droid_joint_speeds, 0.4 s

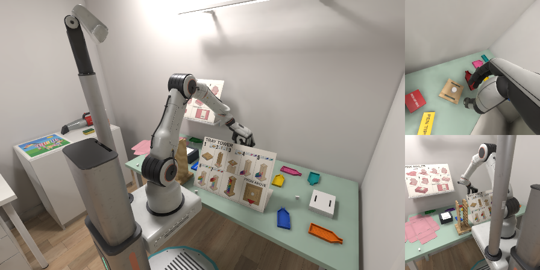R joints -9 27 100 -62 57 83, 684 -17 938, -2 0 -100, 52 -85 -1, 42, tips 21 35 177, 33 98 178, 9 98 178, -14 57 94, -30 56 85. Torso joints 527. Base. Camera -298 -582 1561, 66 62 -42, 66 -75 -5

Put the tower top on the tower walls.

[0.04, 0.36, -0.17, -0.10, -0.28, 0.15, 0.69, 0.000, 0.000, 0.000, 0.000, 0.000, 0.000, 0.000, 0.000, 0.000, 0.000, 0.000, 0.000, 0.000, 0.000, 0.000, 0.000, 0.000, 0.000, 0.000]
